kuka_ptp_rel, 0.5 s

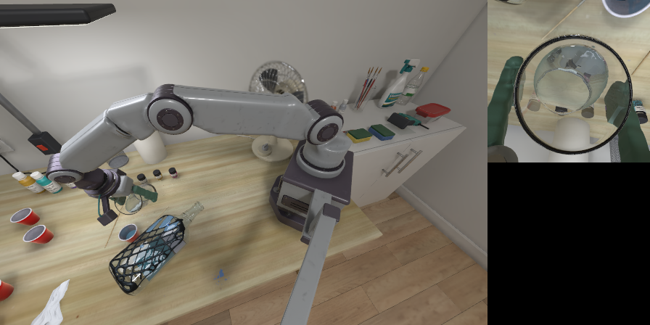R joints -39 73 46 163 -68 105, 459 299 109, 10 -28 -96, 85 53 -7, 87. Camera 38 388 548, 32 -62 -71, -89 -46 0

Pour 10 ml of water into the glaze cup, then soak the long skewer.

PTP_REL {A1 -1.02, A2 -5.15, A3 13.64, A4 -3.22, A5 19.48, A6 24.26}
GRIP(55.1)
